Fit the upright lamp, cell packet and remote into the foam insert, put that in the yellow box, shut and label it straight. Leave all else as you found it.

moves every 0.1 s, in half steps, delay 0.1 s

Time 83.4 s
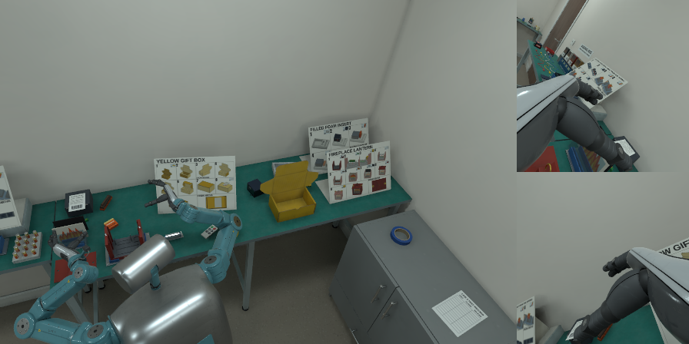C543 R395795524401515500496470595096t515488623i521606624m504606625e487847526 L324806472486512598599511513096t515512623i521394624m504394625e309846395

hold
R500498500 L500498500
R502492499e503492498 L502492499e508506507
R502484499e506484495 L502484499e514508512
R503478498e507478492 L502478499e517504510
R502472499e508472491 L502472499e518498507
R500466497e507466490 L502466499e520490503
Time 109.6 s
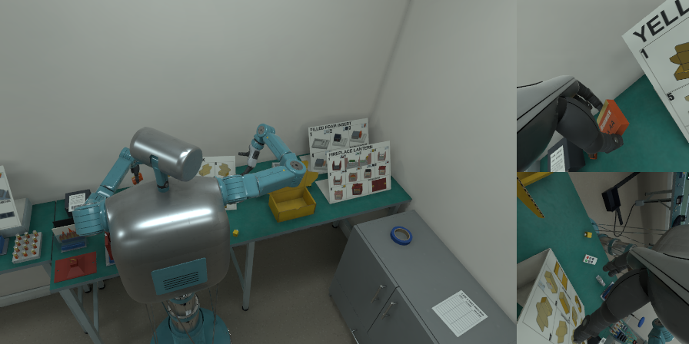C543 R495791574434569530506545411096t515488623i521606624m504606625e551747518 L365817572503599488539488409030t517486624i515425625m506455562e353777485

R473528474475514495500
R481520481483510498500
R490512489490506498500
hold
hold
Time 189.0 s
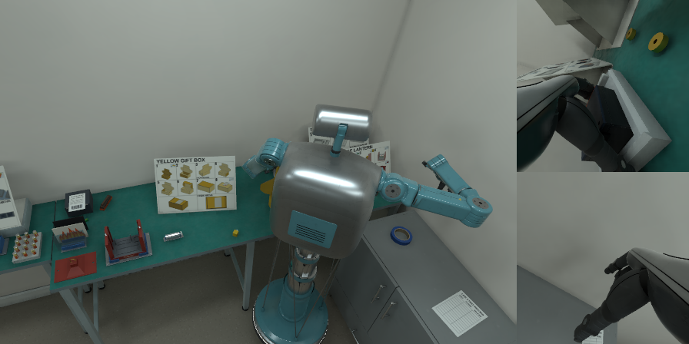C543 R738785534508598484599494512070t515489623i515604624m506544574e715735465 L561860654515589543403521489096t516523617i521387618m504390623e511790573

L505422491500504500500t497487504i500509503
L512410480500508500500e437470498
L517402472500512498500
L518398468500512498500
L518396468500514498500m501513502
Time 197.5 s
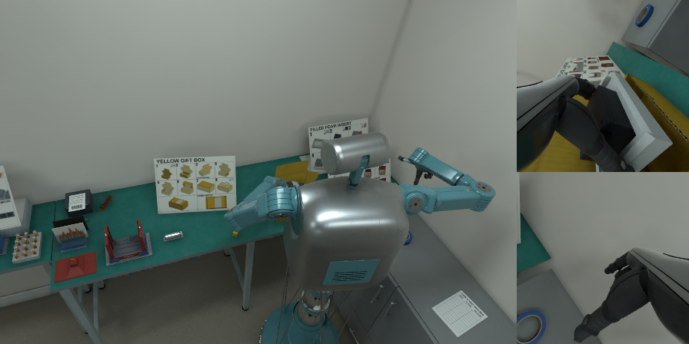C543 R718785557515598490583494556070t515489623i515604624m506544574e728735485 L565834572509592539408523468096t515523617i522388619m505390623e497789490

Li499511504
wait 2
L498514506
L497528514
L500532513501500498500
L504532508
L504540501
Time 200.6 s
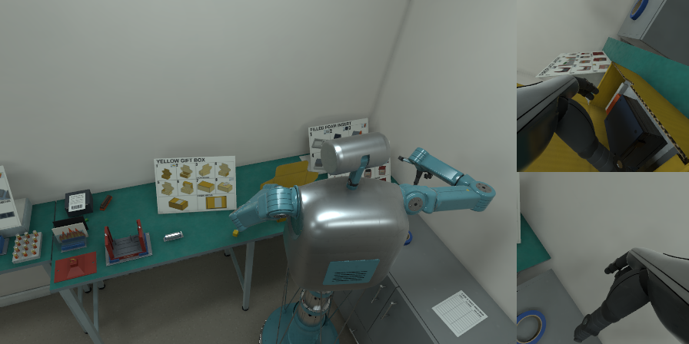C543 R718785557515598490583494556070t515489623i515604624m506544574e728735485 L565846576510591539408524468096t516527615i521382616m504381618e501791492

L500456500i500499499
L500474500
hold
hold
hold
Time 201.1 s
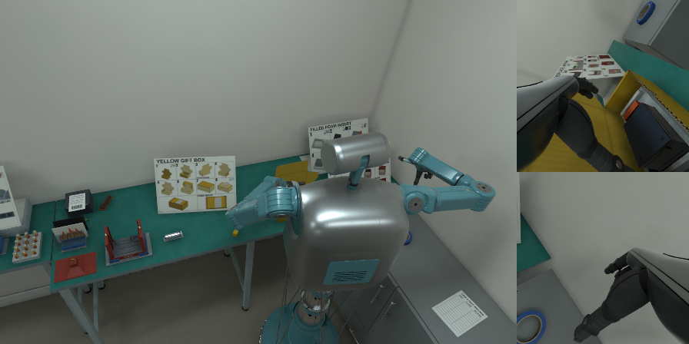C543 R718785557515598490583494556070t515489623i515604624m506544574e728735485 L565835575510591539408524467096t516526615i521381616m504380617e498789492

hold
Lt499498502i500502502m500502501
Lt500494505i500507505m500505503
Lt498489507i500509507m500510506
Lt500488506i500513507m500511507
Lt501491504i500508504m500509505
Lt501495502
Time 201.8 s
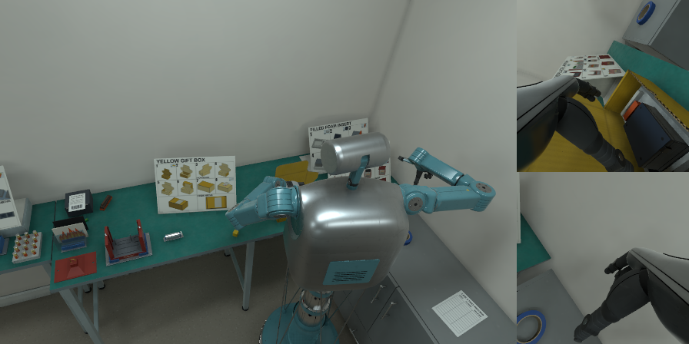C543 R718785557515598490583494556070t515489623i515604624m506544574e728735485 L565836575510591539408524468096t514517621i521390622m504388623e498789492

hold
hold
hold
Ri501501500m500500505
Ri503501500m499503521
Rt500499500i505501500m498525543
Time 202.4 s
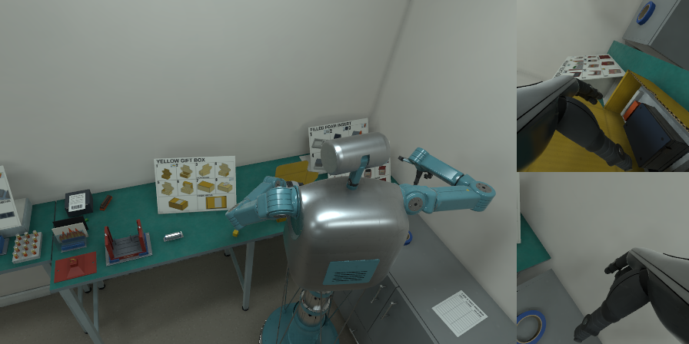C543 R718785557515598490583494556070t515489624i516604624m506543577e728735485 L565836575510591539408524468096t515512623i521394624m504393625e498789492

Ri505501500m498548544
Rt500499500m499557528
Rt500499500m500540509
Rm500520500
hold
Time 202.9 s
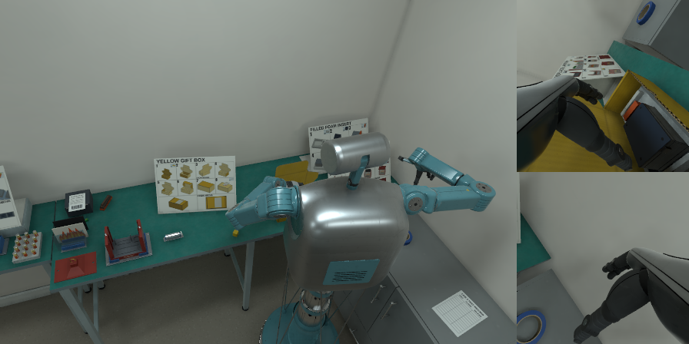C543 R718785557515598490583494556096t515488623i521604625m504602626e728735485 L565836575510591539408524468096t515512623i521394624m504393625e498789492

hold
Rm500501500
hold
Re498512499
R498502499t500507501i500498500m500496500 L498498499500498500500t500493501i500507501m500503500
R488520493502494507500t500513501i500492500m500491500 L484486492499492497500t500488501i500513501m500509500
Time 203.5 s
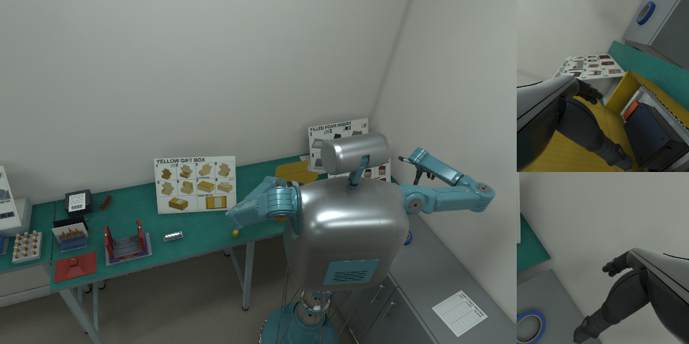C543 R718785557514598490583494556096t515488623i521604625m504606625e728736485 L565836575510591539408524467096t515512623i521394624m504393625e498789492

R474538489502488513500t500515501i500489500m500487500 L464474483498484495500t500485501i500515501m500513500
R455552488502484518500t500513500m500487500 L442460473495476492500t500487500i500513500m500513500
R436554494503478520500t500513500i500491499m500488500 L427450467493470489500t500488500i500513500m500512500e455494437
R421546508503474520500t500514500i500488500m500488500e496522501 L419444466493466489500t500487500i500512500m500512500
R412532519505472517500t500514500i500487500m500488500e493518521 L419444466493464489500t500494500i500505500m500512500
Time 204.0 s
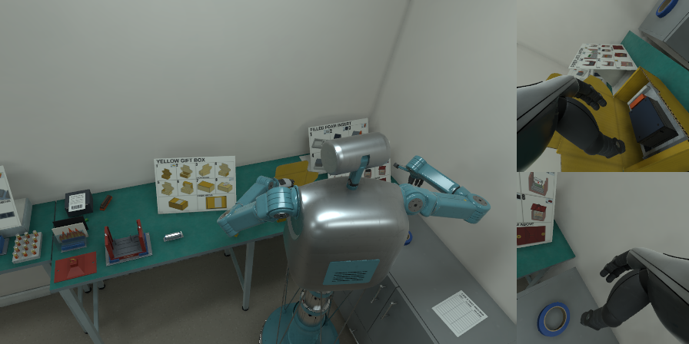C543 R706796555502600493574503567065t515509624i521589625m504588625e727748481 L552826569508592537418528449062t515491624i521416625m504411625e490788482

R408518531506472513500t500512500i500487500m500488500e485534535 L422442470493464489500t500495500i500505500m500511500
R404512538507474511500t500509500i500488500m500488500e477550545 L425442473493466489500t500497500m500505500
R400504541507472509500t500499500i500499500m500499500e465566549 L428442482493466489500i500503500m500503500
R398498540510472508500t501506499i500495500m500498500e456570550 L431438492493466489500t500499500
R397494539511472506500t500502500m500496500 L437434505494466487500t500492499i500506499m500504499
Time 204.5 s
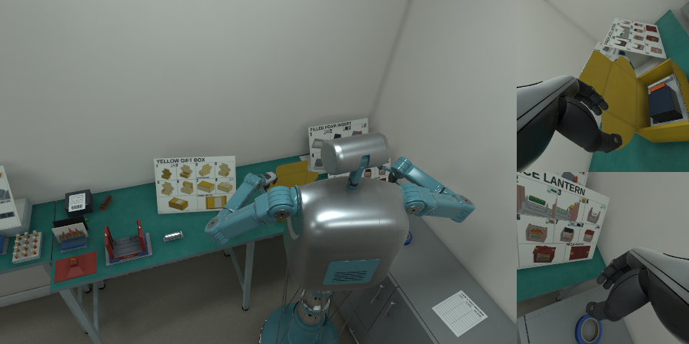C543 R681800564493600498554506584038t515521624i521574625m504575625e722759490 L531810562507594534442531425046t515484624i521423625m504423625e480783467

R397490539511472504500t500504499m500497499 L442432513494464487500t500499500i500501500m499500500
R397486539512472502500t500499500i500499500m500499500 L444432520493464489500i500499500
R399484538514472503500t500501500i500499500m500499500 L445430523493464489500m500499501
R397484537514472503500t500508499i500494499m500497500 L449432524493464489500t500501500
R398484536515472501500t500499500i501500500m500501500 L454440522493466489500
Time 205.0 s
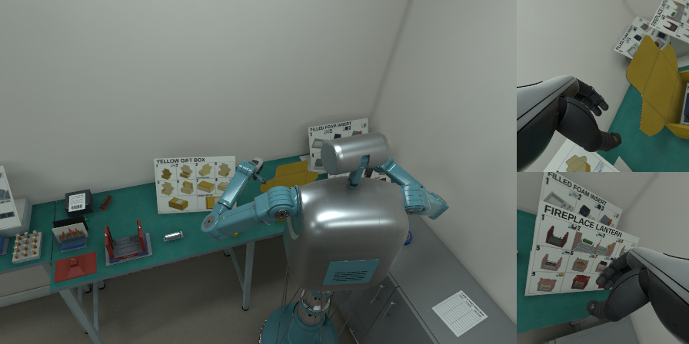C543 R653797575490599506531497595030t515525624i521569625m504571625e707773505 L516792566507595531473531409044t515483624i521424625m504424625e477779468

R396484535515472499500i500501500m500499500 L465456521493466489500
R396484530515474499500 L475472521493464489500
R394484528517476500500 L493494521493464489500
R396484524520476499500e439506540 L506514519493464489500
R394484522520476497500e440502538 L517530519494466487500
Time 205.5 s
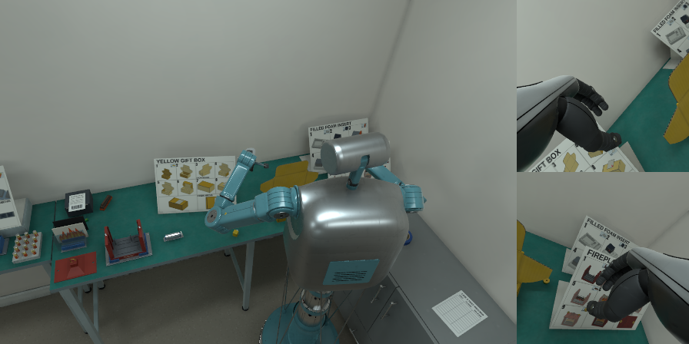C543 R625792584489598517508483598030t515524624i521569625m504570625e690779518 L510785572508596527507526404044t515483624i521424625m504424626e479779477

R393484521520476497500e434502536 L523538519494466487500
R391484520520478497500e431502533 L526542518493464489500
R393484519520478497500 L526542518493464489500
R393484519520476497500 L525540520493464489500
R395484520520476497500 L526540518493466489500
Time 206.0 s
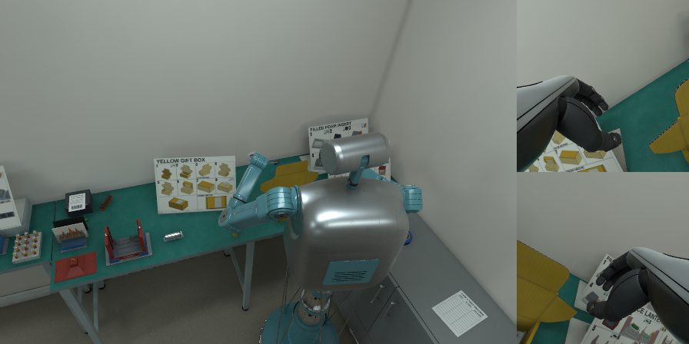C543 R597788590487594532486466593030t515524624i521569625m504569625e672779528 L516795576511597523540517410044t515483624i521424625m504424626e491788485

R397484520520478497500 L526542518493466489500
R402488518518480496500e440484519 L524542517493464489500
R432504512513486498500 L524542517493466489500
R466520507506492500500 L522540516495468490500
R490520503 L517538511496478494500
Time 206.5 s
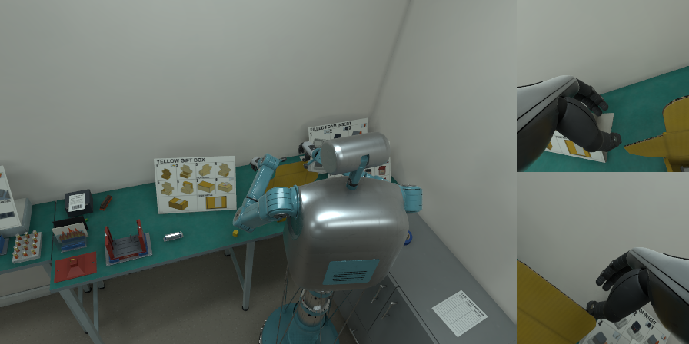C543 R573786595484589544470453583030t515524624i521569625m504569625e656776533 L522806581514597521568506427044t515483624i521424625m504424626e506793491

L511536506497490497500
R500502500 L502526501
L498510499
hold
hold
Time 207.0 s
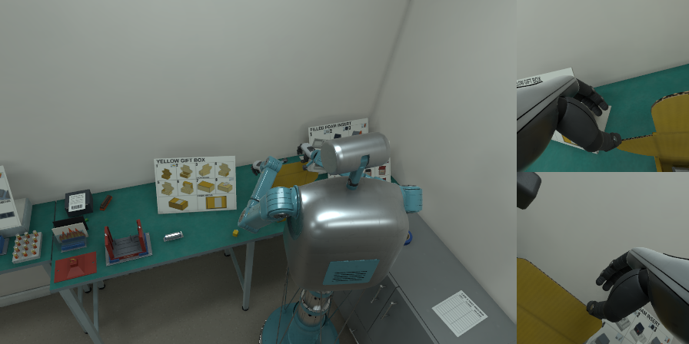C543 R572788595484588544469453583030t515524624i521569625m504569625e656777532 L524812582515597521573503432044t515483624i521424625m504424626e511795492

hold
hold
R500516500t500504500i500496500m500496500
R499532502502498501500 L500500500500498500500
R501542503i500496500m500496500
R502542501t500503500i500496500m500496500
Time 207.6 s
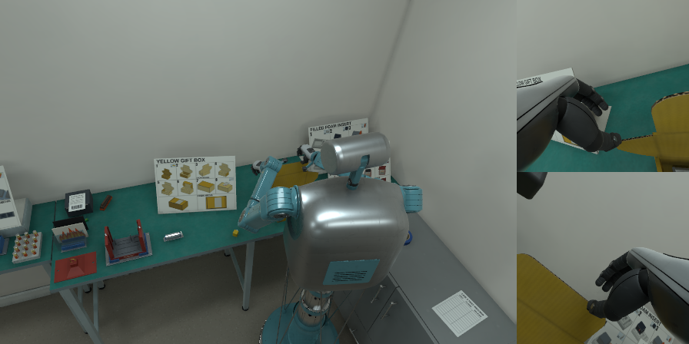C543 R572791595483588544469453583025t515526624i521566625m504567625e656779531 L524812582515597521574503432044t515483624i521424625m504424626e511795492

R501532498i500496500m500496500
R500518500t500503500i500496500m500496500
Ri500496500m500496500
R500502500t500503500i500496500m500496500
Rt500503500i500496500m500496500
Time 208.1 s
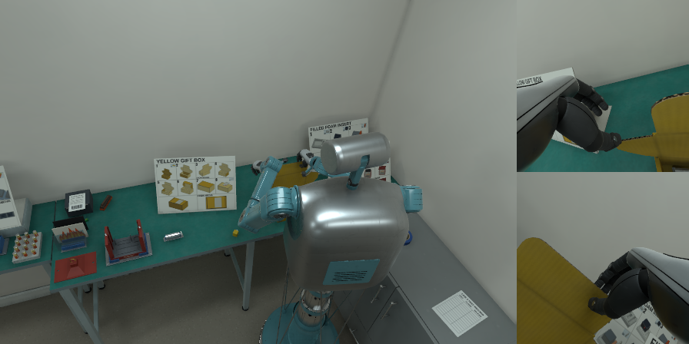C543 R573798595483588544469453582016t515530624i521560625m504561625e657781529 L524812582515597521574503433044t515483624i521424625m504424626e511795492

R501500498t500503500i500495500m500496500
R503502491506500502500t500503500i500495500m500495500
R507504479511500504500t499503500i500495500m500495500
R515508465517500506500t499503500i500495500m500495500e528524474
R517512457524500509500t500503501m500496500
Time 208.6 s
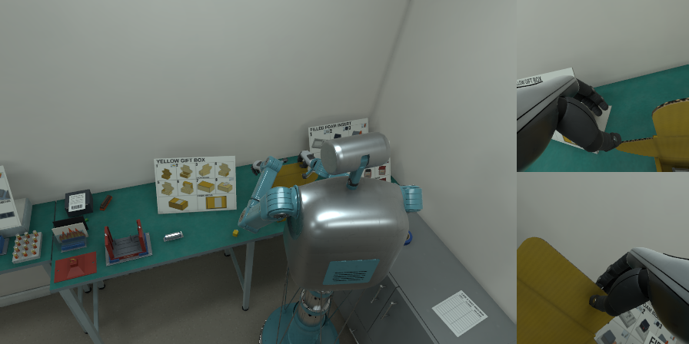C543 R573798593482586548470449580005t515534624i521554626m504554625e658783526 L524812582515597521574503433044t515483624i521424625m504424626e511795492

R517520459528500510500t500499500i500498499m500499500
R513528464528500510500t501510496i499491496m500497498
R511536470526500509500t502522491i499484493m500493496
R509542474526500509500t503528487i498480490m501491494
R508548477524500509500e509524458
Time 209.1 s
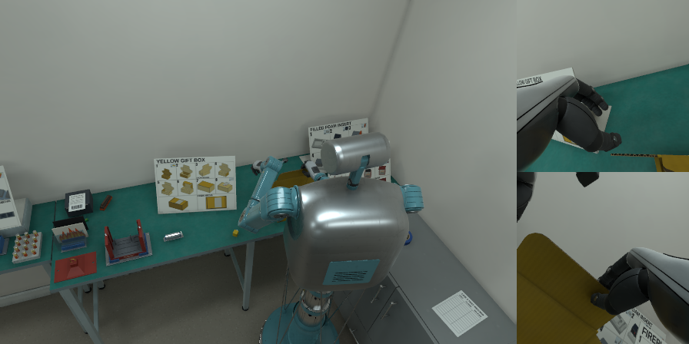C543 R577802584475570567475429566000t515538623i523551625m504552625e666792515 L524812582515597521574503433044t515483624i521424625m504424626e511795492

R505552481519500507500t503523489i493480489m501490494
R503544492510500502500i496479490
Rm500489495
hold
Rt504524489i498480490m500491496
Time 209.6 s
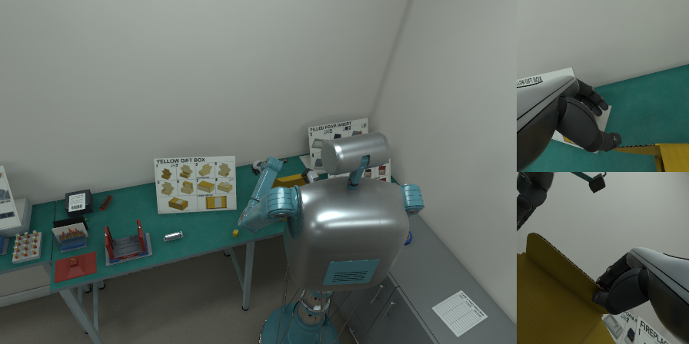C543 R578808580471558576479418554000t515540622i521552626m505552625e667796508 L524812582515597521574503433044t515483624i521424625m504424626e511795492

Ri498481491
R501522503500500500500t502512496i499491496m499496498
R503542499504500501500t500500499i500501500m501500500
R502562494506502502500t500499500m501501500
R502572494506502502500t500499499i500501500m501502500
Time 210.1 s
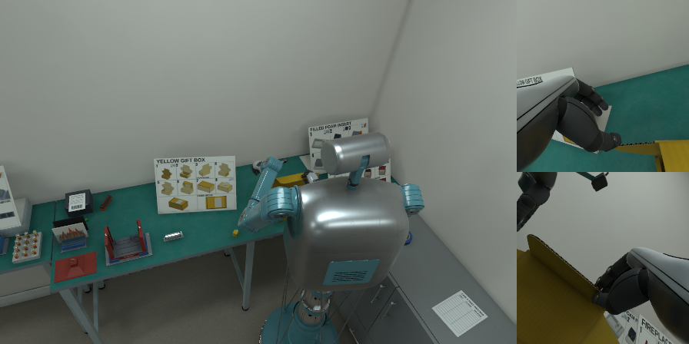C543 R578811579470556577480417552000t514538623i521553626m505553625e667797506 L524812582515597521574503433044t515483624i521424625m504424626e511795492

R500574500504500501500t500501499i500501499m500500499
R497570508504500501500t500502498i499500499m500498498
R495560513504500501500t501498499i499509499m499503498
R495542519504500501500t501491500i499516498m499510498
R496520516504500501500t501483501i500519499m499515498
